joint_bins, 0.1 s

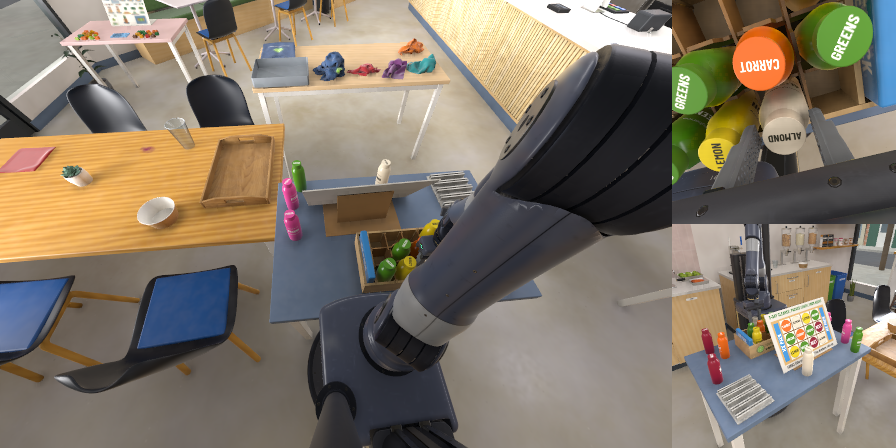R joints 40 16 129 0 35 -39, 244 -155 988, 0 0 -100, -2 -100 0, 49. Torso joints 590. Base. Head -6 57. Camera 10 146 1602, 54 -6 -84, -11 -99 0

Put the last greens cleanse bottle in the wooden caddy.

128 119 126 128 138 128 113 128 128 128 128 128 128
